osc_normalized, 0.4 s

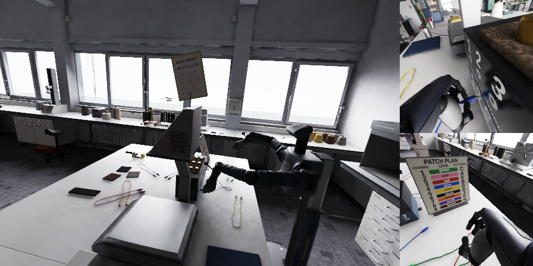R 460 -361 211, 30 37 -88, 64 -76 -10, 7, tips 18 31 107, 18 63 108, 6 43 74, -10 40 66, -22 39 60. L 695 121 34, 44 -6 -89, 4 -100 8, 2, tips 18 -34 106, 18 -57 108, 6 -45 63, -10 -43 57, -21 -41 51. Base. Camera 594 1213 761, 14 -96 -25, -98 -16 7

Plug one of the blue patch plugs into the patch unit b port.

[0.000, 0.000, 0.000, 0.000, 0.000, 0.000, 0.86, 0.000, 0.000, 0.000, 0.000, 0.000, 0.000, 0.000, 0.000, 0.000, 0.000, 0.000, 0.000, 0.000, 0.000, 0.000, 0.052, -0.002, 0.005, 0.000, 0.000, 0.000, 0.99, 0.004, -0.039, -0.020, 0.007, 0.031, -0.019, 0.000, 0.000, -0.007, -0.006, -0.002, -0.005, 0.000, 0.000, 0.000, 0.000, 0.000, 0.000]
